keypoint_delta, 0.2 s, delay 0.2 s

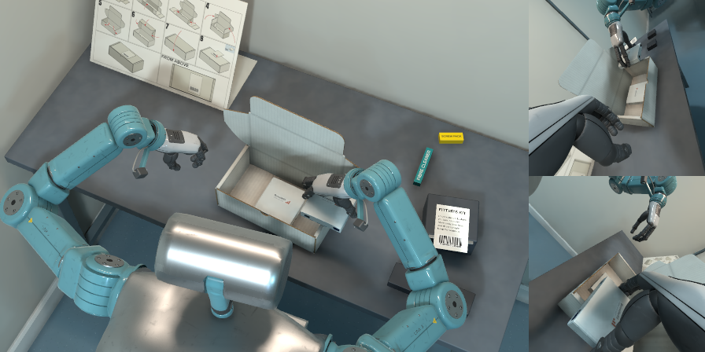R 126 1525 864, 7 99 12, -88 1 48, 96, tips 15 -12 123, 21 105 124, 4 101 125. L -199 1484 946, -3 100 8, -95 -1 -31, 26, tips 15 -26 124, 21 -67 125, 4 -67 125. Base. Camera 2454, -1 85 52, 100 1 0

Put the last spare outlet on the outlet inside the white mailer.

R418506553488501505510499497t500523504i500483504m500491500 L500500500496500498504500501t500500500i500500500m500500500 B500500500
